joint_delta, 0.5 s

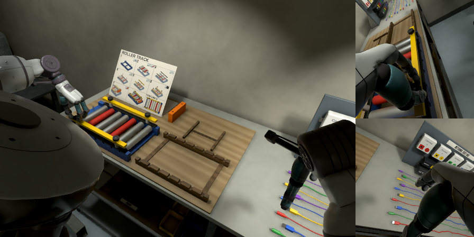R joints 104 59 -45 126 -111 102 -126, 635 -256 320, 0 0 -100, 100 0 0, 119, tips 21 -14 152, 30 130 154, 6 130 155. L joints 103 107 -80 98 130 -76 -79, 431 674 125, -2 0 -100, -45 89 1, 23, tips 29 -35 153, 31 -80 155, 5 -77 154. Torso joints 413. Base. Camera 128 -288 795, 59 55 -59, 72 -70 6

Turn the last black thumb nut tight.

R502499500499500502500500t500500500 L416611523645369820963503t493500500i498500500m501497500 T499
